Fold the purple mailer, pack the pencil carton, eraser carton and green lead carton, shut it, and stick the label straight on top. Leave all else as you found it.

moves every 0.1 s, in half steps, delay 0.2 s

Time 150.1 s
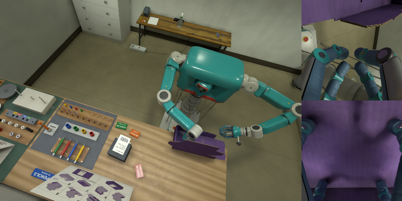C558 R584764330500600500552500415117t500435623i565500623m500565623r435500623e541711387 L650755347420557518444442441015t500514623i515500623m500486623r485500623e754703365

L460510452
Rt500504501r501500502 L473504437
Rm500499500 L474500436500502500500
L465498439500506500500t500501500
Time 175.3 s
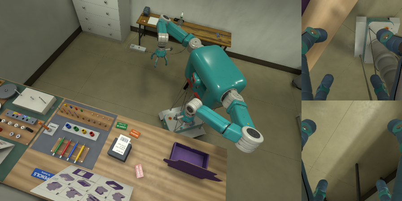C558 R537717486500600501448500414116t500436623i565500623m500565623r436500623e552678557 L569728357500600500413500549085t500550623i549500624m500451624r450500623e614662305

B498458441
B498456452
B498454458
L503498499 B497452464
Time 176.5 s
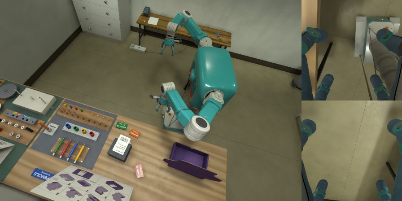C558 R555717514500600500423500437116t500436623i565500623m500565623r436500623e590678575 L541728382500600500435500576085t500550623i549500624m500451624r450500623e567662316

L496500499500498500500 B515446516
B521446520
B527447522
R500498500 B532447523
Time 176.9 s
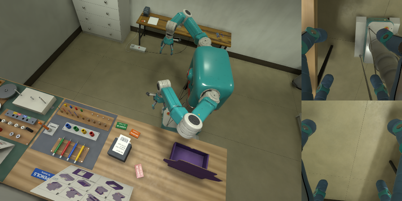C558 R550717517500600500420500440116t500436623i565500623m500565623r436500623e586678577 L532728386500600500437500578085t500550623i549500624m500451624r450500623e555662319

B538448523
B544449523
B548450523
B553451523
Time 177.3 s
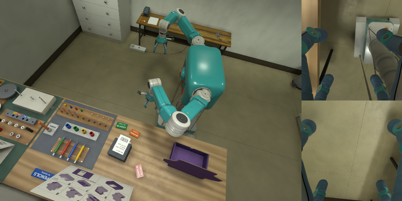C558 R534717520500600500420500440116t500436623i565500623m500565623r436500623e568678580 L516728388500600500437500578085t500550623i549500624m500451624r450500623e538662322

B557452523
B561453523
B563454523
B565456523
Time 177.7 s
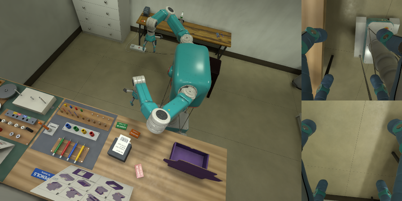C558 R509717523500600500420500440116t500436623i565500623m500565623r436500623e543678584 L491728392500600500437500578085t500550623i549500624m500451624r450500623e512662325

B568457523
B570458523
B571459523
B571461523
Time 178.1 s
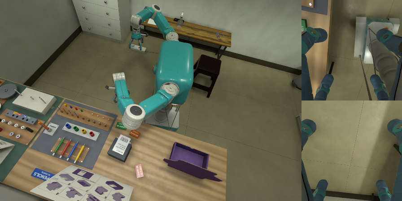C558 R479717528500600500420500440116t500436623i565500623m500565623r436500623e512678588 L461728396500600500437500578085t500550623i549500624m500451624r450500623e482662330

R503496499 B571462523
B571463524
B568465524
B567466524
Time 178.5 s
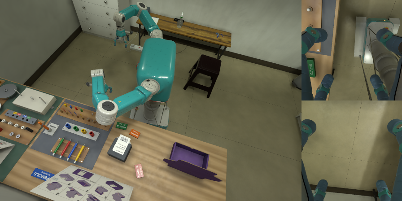C558 R448717532500600500420500440116t500436623i565500623m500565623r436500623e481678592 L429728401500600500437500578085t500550623i549500624m500451624r450500623e450662334

B565467524
B562468524
B558469524
B555470524
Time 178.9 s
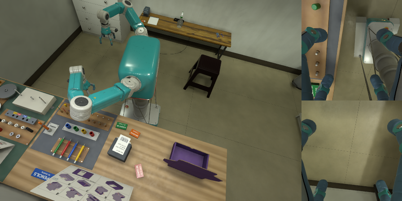C558 R418717536500600500420500440116t500436623i565500623m500565623r436500623e452678597 L400728405500600500437500578085t500550623i549500624m500451624r450500623e422662338

B550471524
B545472524
B540473524
B534473524
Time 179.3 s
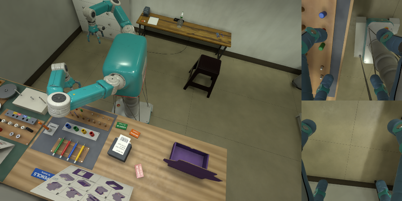C558 R394717540500600500420500440116t500436623i565500623m500565623r436500623e429678600 L376728409500600500437500578085t500550623i549500624m500451624r450500623e399662342

B528474524
B523474524
B516474524
B510475524
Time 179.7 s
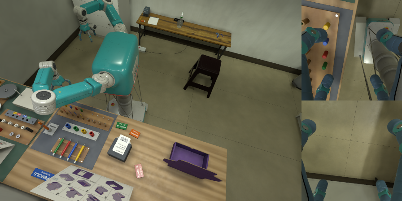C558 R379717542500600500420500440116t500436623i565500623m500565623r436500623e415678602 L361728411500600500437500578085t500550623i549500624m500451624r450500623e385662344

L505496498 B503475524
hold
hold
hold
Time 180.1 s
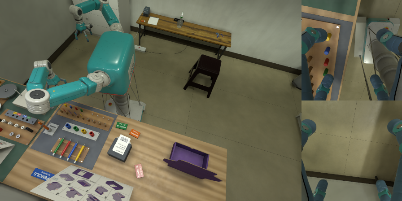C558 R372717540500600500422500437116t500436623i565500623m500565623r436500623e406678601 L358728409500600500434500575085t500550623i549500624m500451624r450500623e387662342

hold
L500498500
L500498500
hold
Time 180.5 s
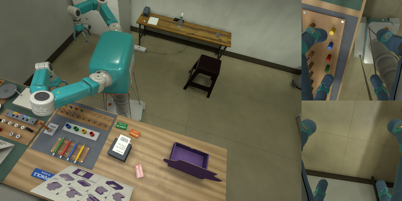C558 R371717540500600500423500436116t500436623i565500623m500565623r436500623e406678601 L359728408500600500433500575085t500550623i549500624m500451624r450500623e387662342

hold
hold
L505496493 B500500500
L517492459500506500500
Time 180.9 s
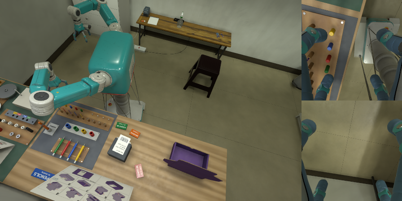C558 R371717540500600500423500436116t500436623i565500623m500565623r436500623e406678601 L359728408500600500434500575085t500550623i549500624m500451624r450500623e387662342

L527488423500512500500
L543484403500514500500
L543482403499516502500
R499498502 L534486404498516499500
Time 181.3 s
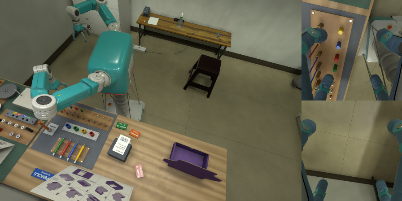C558 R371717540500600500423500436116t500436623i565500623m500565623r436500623e405678601 L362727397500600500438500578085t500550623i549500624m500451624r450500623e401664332

L532486403498514499500
L533488401498512499500
L532490399498512499500
L522496397498510499500e586528490
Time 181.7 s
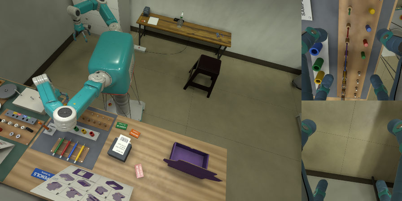C558 R371717540500600500423500436116t500436623i565500623m500565623r436500623e406678601 L369724376500600500447499585085t500550623i549500624m500451624r450500623e424670324

L513502398500508500500
R501498498 L507506396
L503508397498504499500
L498512399
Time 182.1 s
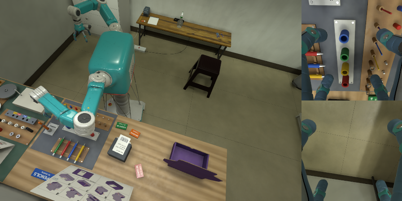C558 R372717540500600500423500436116t500436623i565500623m500565623r436500623e406678601 L373724354500600501452499588085t500550623i549500624m500451624r450500623e441674322

L494514398e515508501
L494514398e506506500
L494514398e498502499
L496516399e490498499
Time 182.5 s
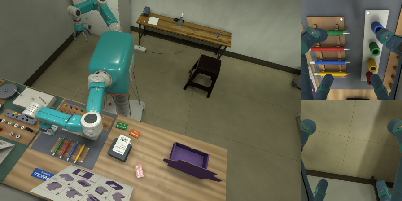C558 R372717540500600500423500436116t500436623i565500623m500565623r436500623e406678601 L372727332500600500454499589085t500550623i549500624m500451624r450500623e445676323

L493514400500500500500e482496498
L493518400e473496497
L492524402
L492530410
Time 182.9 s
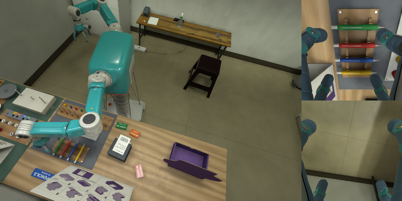C558 R372717540500600500423500436116t500436623i565500623m500565623r436500623e406678601 L370731310500600501453499589085t500550623i549500624m500451624r450500623e441675322

L490538420498500499500
L491544431
L491550442500500500500
L491554448
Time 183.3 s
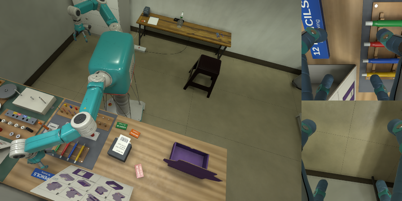C558 R372717540500600500423500436116t500436623i565500623m500565623r436500623e406678601 L367739291500600500453500588085t500550623i549500624m500451624r450500623e431674322

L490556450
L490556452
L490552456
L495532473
